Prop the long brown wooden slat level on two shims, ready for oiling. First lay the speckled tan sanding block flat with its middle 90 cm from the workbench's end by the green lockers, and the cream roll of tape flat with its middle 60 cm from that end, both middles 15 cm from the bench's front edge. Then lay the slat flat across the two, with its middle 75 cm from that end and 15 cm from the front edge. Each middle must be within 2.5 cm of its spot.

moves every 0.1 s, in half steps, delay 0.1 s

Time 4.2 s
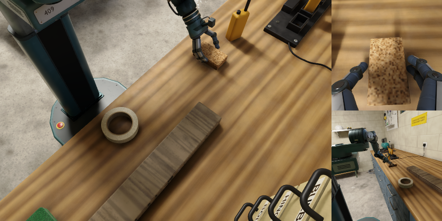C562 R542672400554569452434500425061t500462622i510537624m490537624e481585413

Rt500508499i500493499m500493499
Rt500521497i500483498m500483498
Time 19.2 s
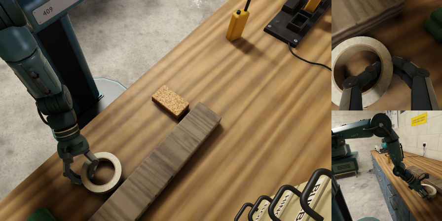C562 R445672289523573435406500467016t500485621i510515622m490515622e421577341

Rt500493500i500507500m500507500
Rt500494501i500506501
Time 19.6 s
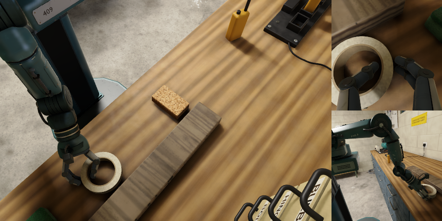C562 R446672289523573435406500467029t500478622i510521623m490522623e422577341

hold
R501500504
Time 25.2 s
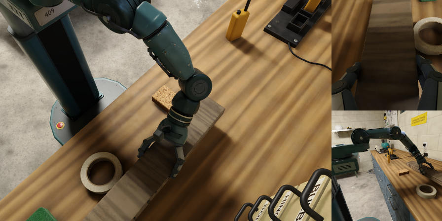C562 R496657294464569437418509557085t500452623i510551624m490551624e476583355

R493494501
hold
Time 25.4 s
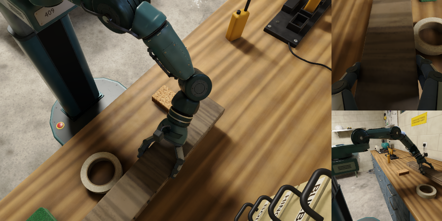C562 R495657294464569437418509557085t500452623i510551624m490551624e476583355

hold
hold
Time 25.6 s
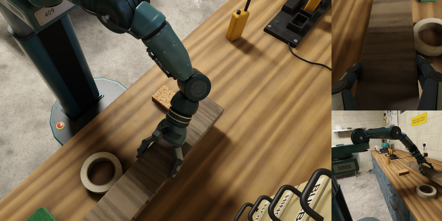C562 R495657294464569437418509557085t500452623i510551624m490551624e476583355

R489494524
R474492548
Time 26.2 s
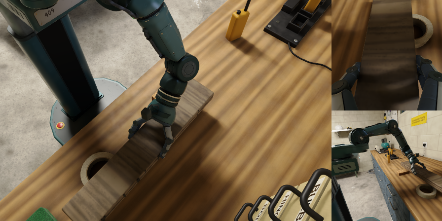C562 R487656312464569437418509557085t500452623i510551624m490551624e475571362

R465516566
R475528545
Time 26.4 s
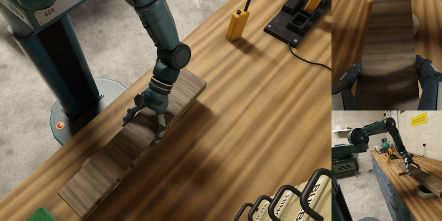C562 R482659321464569437418509557085t500452623i510551624m490551624e475569365

R486530524
R493524508t500522500i500481501m500481501
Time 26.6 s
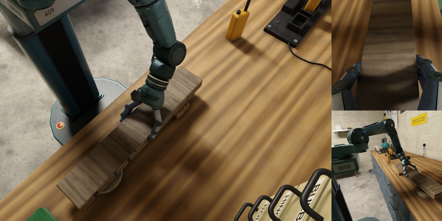C562 R482662322464569437419509557085t500452623i510551624m490551624e476572366

R497514502t500507501i500494501m500494501
R497504502t500499500i500501500m500501500
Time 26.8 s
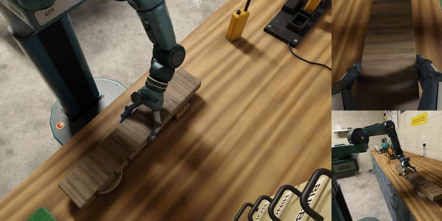C562 R482664322463569437419509557086t500451623i510552624m490552624e477573366

Rt500498500i500502500m500502500
Rt500498500i500503500m500503500
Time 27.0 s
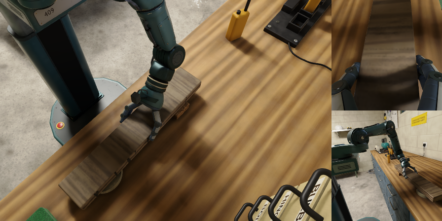C562 R481664323463569438419509557091t500448623i510553624m490553624e477573366

Rt500497500i500504500m500504500
Rt500493500i500506500m500506500
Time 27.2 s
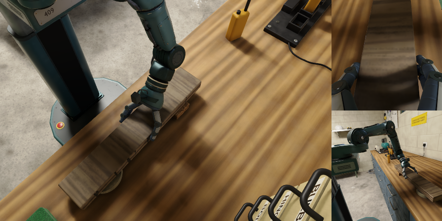C562 R482664323463569438419509557094t500447623i510555624m490555624e477573366

Rt500491500i500504500m500504500
Rt500494500
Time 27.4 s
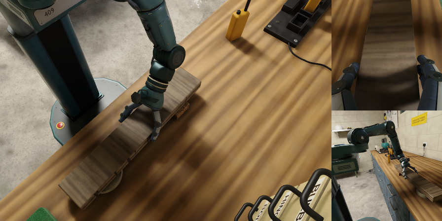C562 R482664323463569438419509557103t500442623i510559623m490559623e477573366

R497496500t500496500i500502500m500502500
R498482501t500497500i500503500m500503500
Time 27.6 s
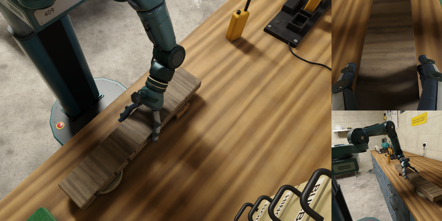C562 R482664323463569438419509557106t500439623i510560623m490560623e477573366

R501462504
R501444512
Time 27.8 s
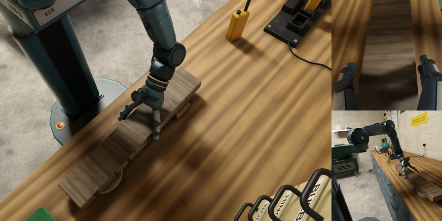C562 R482660323463569438419509557106t500437623i510562623m490562623e476570367

R502432519
R496426531
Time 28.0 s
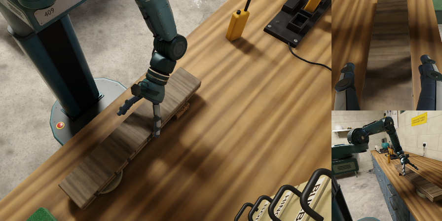C562 R482651326464569438419509557106t500436623i510563623m490563623e475564369

R488426543
R481432548
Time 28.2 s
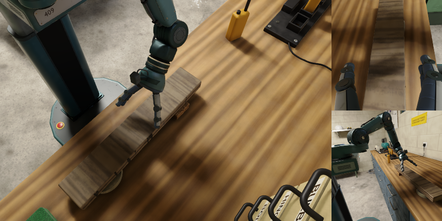C562 R482645330464569437418509557106t500436623i510563623m490562623e472556372

R481442548e471456531
R484456541
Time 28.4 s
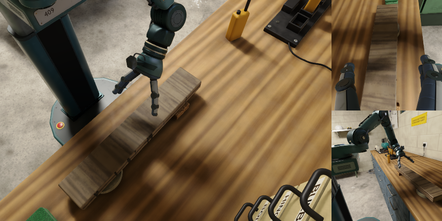C562 R480638335464569437418509557106t500436623i510563623m490562623e469551376

R487468528
R491482515
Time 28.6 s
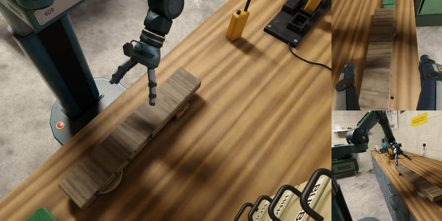C562 R479635338464569437418509557106t500436623i510563623m490562623e466548378

hold
R497498500
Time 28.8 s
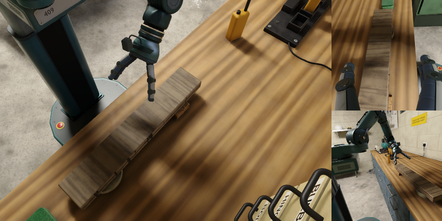C562 R478634339463569438419509557106t500436623i510563623m490562623e466547378

hold
hold
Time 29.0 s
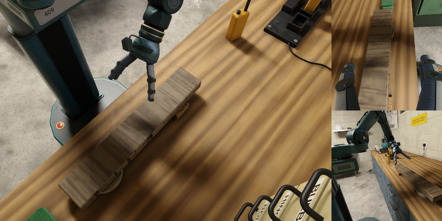C562 R478634339463569438419509557106t500436623i510563623m490562623e466547378

hold
hold
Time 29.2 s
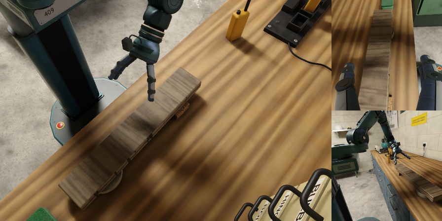C562 R478634339463569438419509557106t500436623i510563623m490562623e466547378

hold
hold
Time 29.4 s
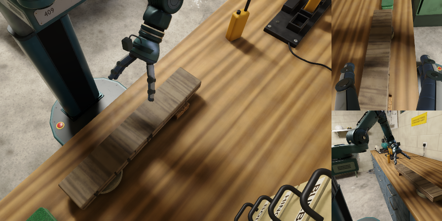C562 R478634339463569438419509557106t500436623i510563623m490562623e466547378

hold
hold
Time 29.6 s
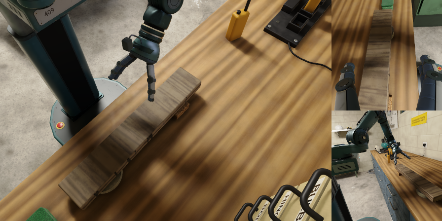C562 R478634339463569438419509557106t500436623i510563623m490562623e466547378

hold
hold
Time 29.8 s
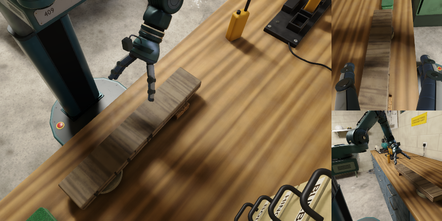C562 R478634339463569438419509557106t500436623i510563623m490562623e466547378

hold
hold
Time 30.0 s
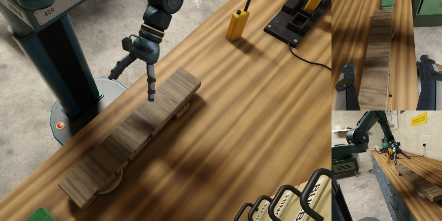C562 R478634339463569438419509557106t500436623i510563623m490562623e466547378

hold
hold
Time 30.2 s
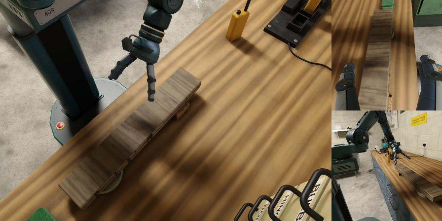C562 R478634339463569438419509557106t500436623i510563623m490562623e466547378

hold
hold
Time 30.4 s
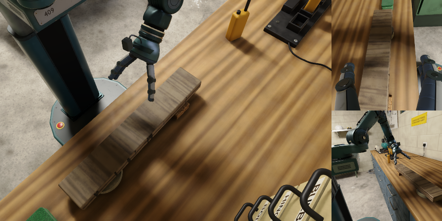C562 R478634339463569438419509557106t500436623i510563623m490562623e466547378

done
